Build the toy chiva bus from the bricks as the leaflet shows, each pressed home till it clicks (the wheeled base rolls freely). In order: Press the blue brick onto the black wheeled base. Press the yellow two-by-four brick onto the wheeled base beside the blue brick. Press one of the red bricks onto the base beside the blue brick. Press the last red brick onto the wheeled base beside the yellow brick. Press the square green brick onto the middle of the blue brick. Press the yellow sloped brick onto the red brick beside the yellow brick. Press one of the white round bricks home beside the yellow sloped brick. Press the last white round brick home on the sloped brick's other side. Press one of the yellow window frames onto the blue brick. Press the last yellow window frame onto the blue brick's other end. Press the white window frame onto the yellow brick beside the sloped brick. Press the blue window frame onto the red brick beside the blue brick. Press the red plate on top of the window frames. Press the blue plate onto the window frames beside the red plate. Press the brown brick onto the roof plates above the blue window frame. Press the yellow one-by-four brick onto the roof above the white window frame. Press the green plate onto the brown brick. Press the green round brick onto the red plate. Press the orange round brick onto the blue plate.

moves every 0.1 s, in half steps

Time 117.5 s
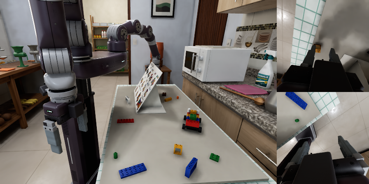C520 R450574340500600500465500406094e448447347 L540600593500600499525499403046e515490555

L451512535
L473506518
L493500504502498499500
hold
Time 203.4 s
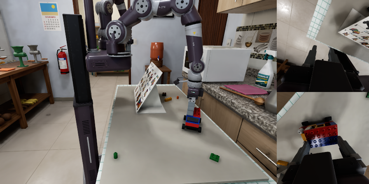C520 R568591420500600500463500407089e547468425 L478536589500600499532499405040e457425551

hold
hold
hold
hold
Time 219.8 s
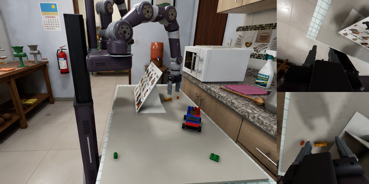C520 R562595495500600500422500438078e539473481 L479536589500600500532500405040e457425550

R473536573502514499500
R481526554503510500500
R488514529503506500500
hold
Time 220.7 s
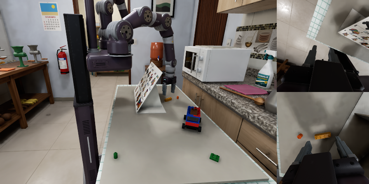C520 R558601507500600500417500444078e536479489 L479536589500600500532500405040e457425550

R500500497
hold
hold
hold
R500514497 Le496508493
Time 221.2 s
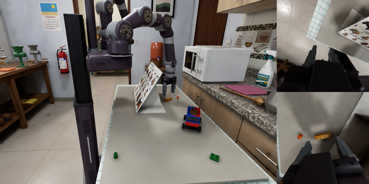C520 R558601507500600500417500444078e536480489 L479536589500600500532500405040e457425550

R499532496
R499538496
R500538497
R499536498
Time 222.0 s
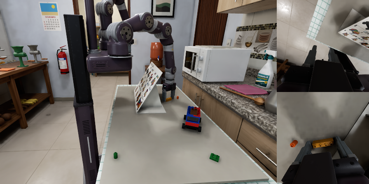C520 R558613507500600500417500444078e537491490 L479536589500600500532500405040e456426549

R499498498500500500476
hold
hold
hold
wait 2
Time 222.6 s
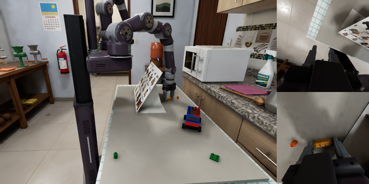C520 R558613507500600500417500444063e537491490 L479536589500600500532500405040e456426550

R501474492
R503450482500504500500
R506442452500516500500
R515446423500528500500
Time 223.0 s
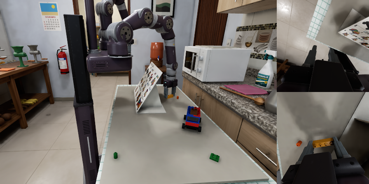C520 R560604500501600500413501451063e538483486 L479536589500600499532499405040e456426550

R519450406500534500500
R518454402498536501500
R518454402498534501500
R518454402498534501500
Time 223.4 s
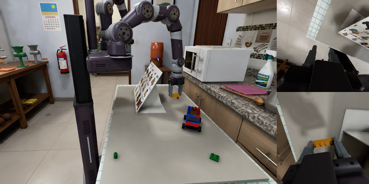C520 R564595483500600501404500471063e542472472 L479536589500600499532500405040e457426550

R518454402498534501500
R518454402498534501500
R520456401497536500500
R520458398497536500500
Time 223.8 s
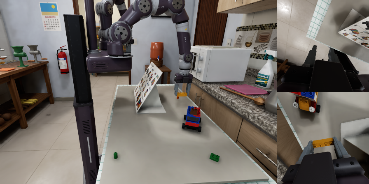C520 R569584460500600500400500500063e543463457 L479536589500600500532500405040e457426550

R520466398500538500500
R520472398500538500500
R522482397497536500500
R520492398497532500500
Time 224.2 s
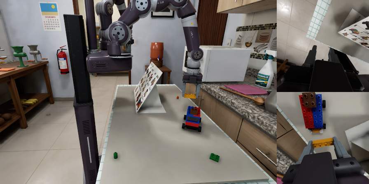C520 R573579439500600501404500526063e543459441 L479536589500600500532500405040e457426550

R515502416498526501500
R512504437499518498500
R505504466499510498500
R501500489
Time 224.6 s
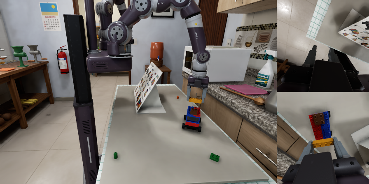C520 R576581428500600501407500537063e544461432 L479536589500600500532500405040e457426550

hold
hold
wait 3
R498498501
hold
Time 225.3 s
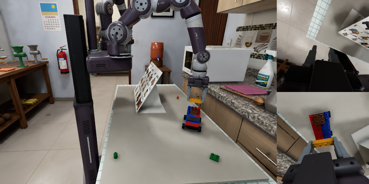C520 R576580428500600500407500537063e544461432 L479536589500600500532500405040e457426550

hold
R497498500
hold
R498504501
R500516506
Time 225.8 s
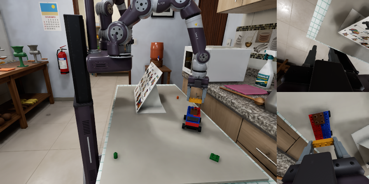C520 R576581428500600500407500537063e544461432 L479536589500600500532500405040e457426550

R500524506
R500524503
R497520500
R497514500
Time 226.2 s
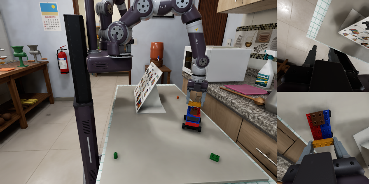C520 R576586429500600500407500537063e546466433 L480536589500600500532500405040e457426550

hold
R497500500
hold
hold
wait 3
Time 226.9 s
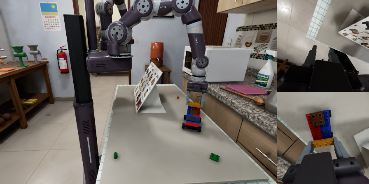C520 R576587429500600500407500537063e546466433 L479536589500600500532500405040e457426550

R497502500
hold
R500504500
R500504500
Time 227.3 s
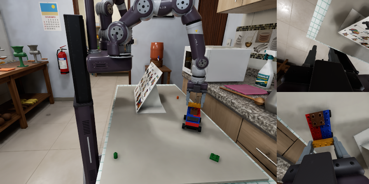C520 R576588429500600500407500537063e547467433 L479536589500600500532500405040e457426550

hold
R497500500
hold
hold
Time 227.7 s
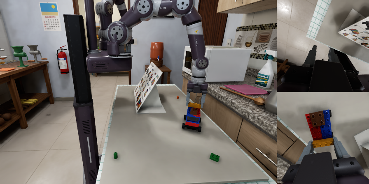C520 R576588429500600500407500537063e547467433 L479536589500600500532500405040e457426550

R497504500
R497508500
R497512500
R497518500
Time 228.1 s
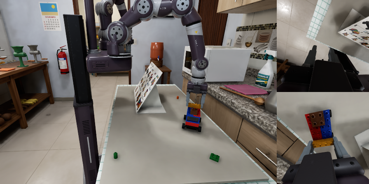C520 R576589429500600500407500537063e547468433 L479536589500600500532500405040e457426550

R497518500
R496520498
hold
hold
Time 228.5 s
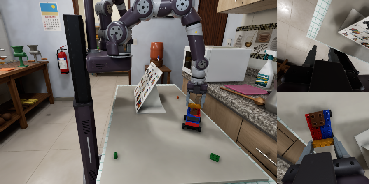C520 R576589429501600500407501537063e547469432 L479536589500600500532500405040e457426550

hold
R497520500
hold
hold
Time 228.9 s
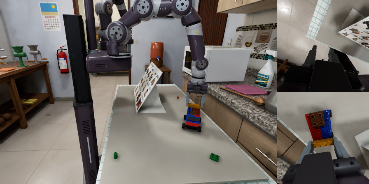C520 R576589429501600500407501537063e547469433 L479536589500600500532500405040e457426550

hold
R496512498
R496504498
R496500498
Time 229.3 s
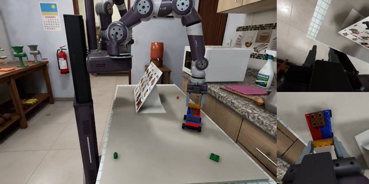C520 R576589429501600500407501537063e547468433 L479536589500600500532500405040e457426550

R497498500500500503510
R497498500500500503509
R497498500500500500500
hold
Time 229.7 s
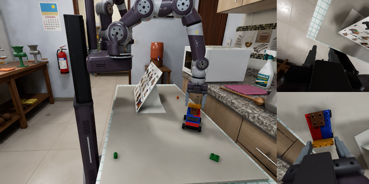C520 R576589429500600500407500537072e547468433 L479536589500600500532500405040e457426549

hold
hold
R497474497
R498452489500498500500
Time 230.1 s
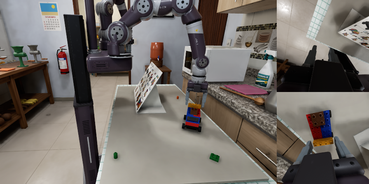C520 R576586428500600500407500537072e546466433 L480536589500600500532500405040e456426549

R497450457500480500500
R497464426500460500500
R497480405500448500500
R496494395498446501474
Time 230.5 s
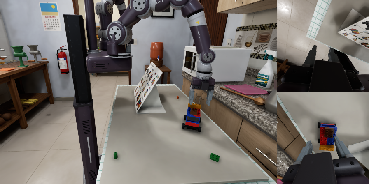C520 R576579412500600501400500508072e543461424 L479536589500600500532500405040e456426550

R496508395498448501500
R496518398498448501500
R496528400497444500500
R497536402499440498500
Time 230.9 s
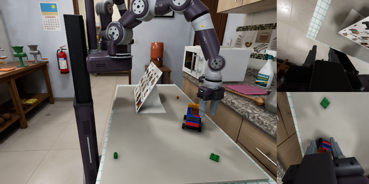C520 R576583393500600501404500474046e541467410 L479536589500600500532500405040e457426550

R497544408499440498500
R495550409497442500500
R496554413497444500500
R497554418497448500500
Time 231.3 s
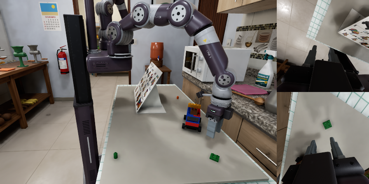C520 R576595372500600501427501432046e540482398 L479536589500600500532500405040e457426550

R498546433497458500500
R498534452497468500500
R497516476499482498500
R499504493
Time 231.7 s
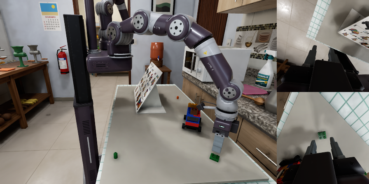C520 R576601363500600501442501419046e538493393 L479536588500600500532500405040e457426550

hold
R498498501
hold
hold
R498516501
